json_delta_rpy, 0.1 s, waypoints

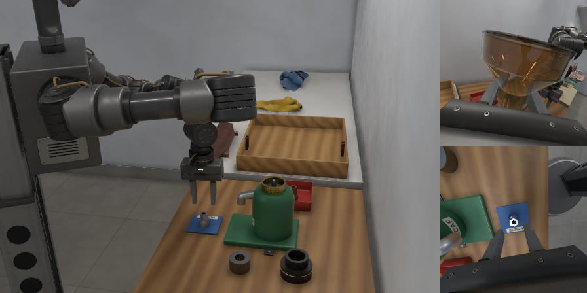R 391 -201 869, 0 0 -100, -91 42 0, 41. L 505 23 1050, 34 -94 0, -94 -34 0, 50. Base. Camera 134 -1313 1553, 24 88 -42, 96 -28 -2

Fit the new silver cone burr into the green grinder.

{"right": {"position": {"x": -3.1, "y": -1.2, "z": -10.8}, "rotation": {"roll": 0.1, "pitch": 0.4, "yaw": -0.7}}, "left": {"position": {"x": 0.7, "y": 0.0, "z": -0.2}, "rotation": {"roll": 0.2, "pitch": 0.2, "yaw": 0.1}, "grip": 0.36}, "base": {"forward": 0.3, "left": 0.0, "turn_left": 0.0}}
